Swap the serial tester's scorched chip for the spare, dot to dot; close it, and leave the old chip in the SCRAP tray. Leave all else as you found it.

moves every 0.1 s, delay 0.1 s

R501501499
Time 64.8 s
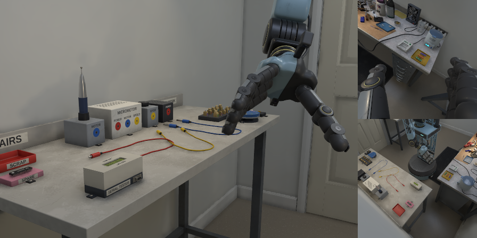C512 R544529395481553418403476507152t500408676i530590678m500590678r470590678e594384475

Re498504508
Re498507517
Re499509524
Re499510526
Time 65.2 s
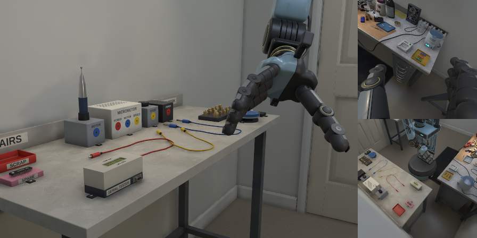C512 R544530395481553418403476507152t500408676i530590678m500590678r470590678e594385478

Re500510526
Re499511526
Re499512527
Re500513527
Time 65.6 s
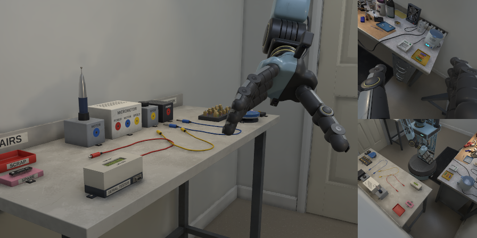C512 R544529395481553418403476507152t500408676i530590678m500590678r470590678e594388488

Re500514527
Re501515526
Re500515526
Re500516526
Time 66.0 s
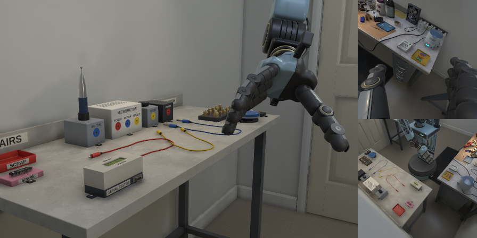C512 R544529395481553418403476507152t500408676i530590678m500590678r470590678e595393498

Re500517526
Re501518525
Re501518524
Re501518523
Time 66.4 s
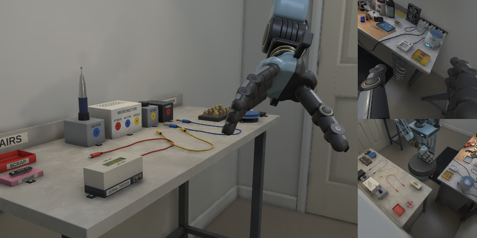C512 R544529395481553418403476507152t500408676i530590678m500590678r470590678e596399509

Re501518522
Re501518521
Re501518519
Re501517517
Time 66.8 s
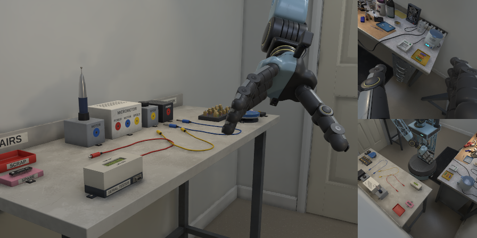C512 R544529395481554418403476507152t500408676i530590678m500590678r470590678e598406518

Re501515514
Re500513512
Re500512510
Re500511509
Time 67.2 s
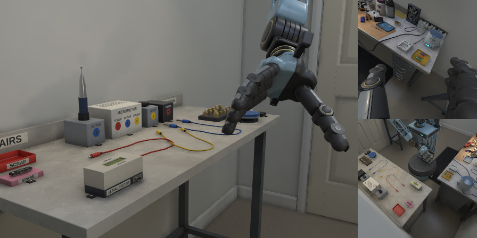C512 R544529395481553418403476507152t500408676i530590678m500590678r470590678e599413526

Re500510507
Re500508506
Re500507505
Re500506504
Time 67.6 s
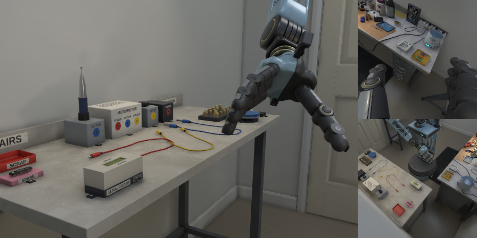C512 R544529395481553418403476507152t500408676i530590678m500590678r470590678e600418531

Re500505503
Re500505503
hold
Re500505503
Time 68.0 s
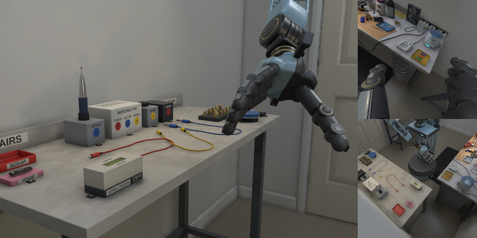C512 R544529395481553418403476507152t500408676i530590678m500590678r470590678e600422534

hold
R501501499e500505503
Re500505503
hold
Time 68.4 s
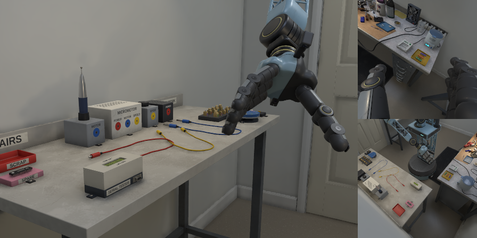C512 R544529395481553418403476507152t500408676i530590678m500590678r470590678e601424535

Re500504502
hold
Re500505503
hold
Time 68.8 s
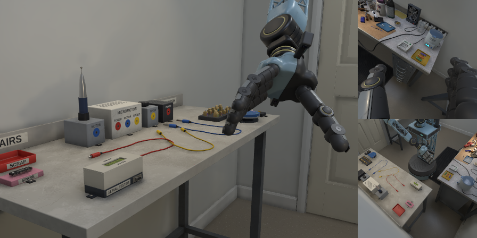C512 R544529395481553418403476507152t500408676i530590678m500590678r470590678e601426537

hold
Re500505503
hold
hold
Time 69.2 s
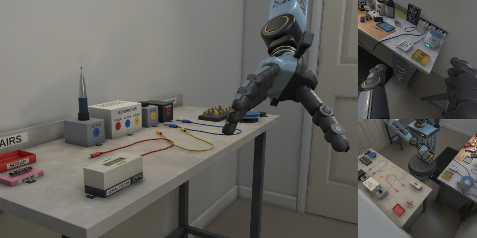C512 R544529395481553418403476507152t500408676i530590678m500590678r470590678e601427538

Re500506502
hold
hold
Re500505503
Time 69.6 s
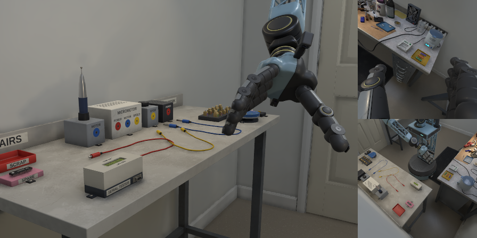C512 R544529395481553418403476507152t500408676i530590678m500590678r470590678e601429539

hold
hold
Re501506503
R500499499500502500500
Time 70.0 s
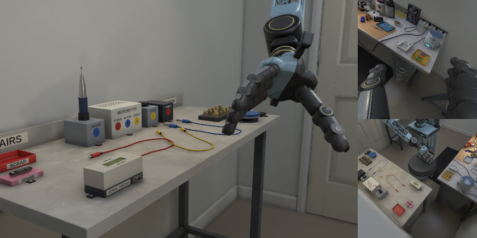C512 R544529395481553418403476507152t500408676i530590678m500590678r470590678e601430539

R498497500501505500500
R496492500501509500500
R495489499501512500500
R493486501501515500500
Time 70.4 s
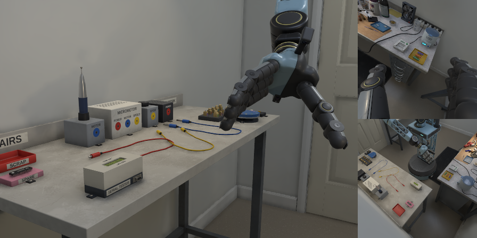C512 R543527395474554420404476516152t500408676i530590678m500590678r470590678e603428539

R492483501502518499500e506475489
R491482500502519499500e504470484
R491482499502519500500e502471482
R490483500502519500500e501473480
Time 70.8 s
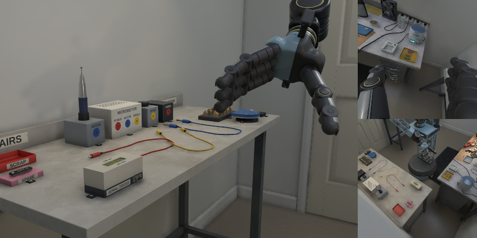C512 R539520396456556430411477538152t500408676i530590678m500590678r470590678e605418535

R491483500502519500500e500472477
R491483499502519500500e499471473
R490483500502519500500e499470470
R490483500502519499500e499469467
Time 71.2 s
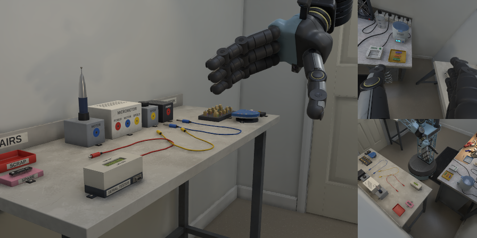C512 R535514397441558444422476558152t500408676i530590678m500590678r470590678e605406525

R491483499502519499500e500469464
R490483499503519500500e501469461
R490483499503519500500e502470459
R490482499502519499500
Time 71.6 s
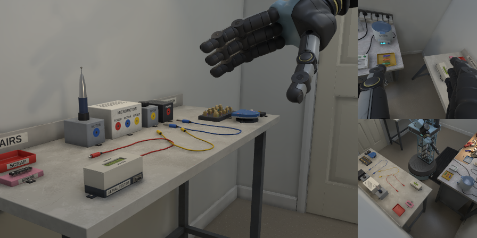C512 R529506398428560466442475578152t500408676i530590678m500590678r470590678e605392510

R490482499502519499500
R489482499503519500500
R489483498503519500500
R489483498502519499500
